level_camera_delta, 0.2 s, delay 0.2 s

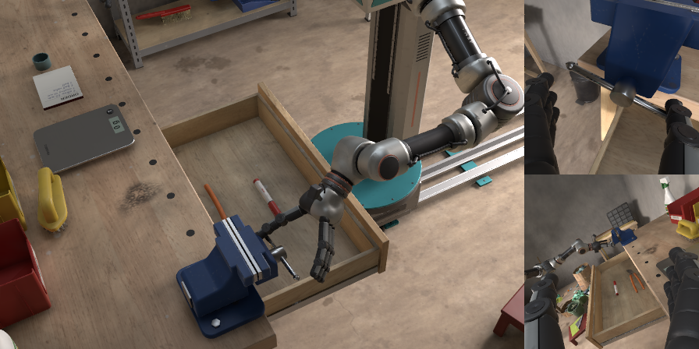R -390 837 1449, 36 7 -93, -86 40 -30, 126, tips 0 -75 145, 23 74 147, 0 74 147, -23 74 147. L -11 1050 763, -60 44 -67, -74 0 67, 126, tips 0 76 145, 23 -74 147, 0 -74 147, -23 -74 147. Base. Camera 1255, -5 73 68, 100 6 0

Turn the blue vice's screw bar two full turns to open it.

R500501499500500500500 L524555454500500499495t500500500i500500500m500500500r500499501 B500500500
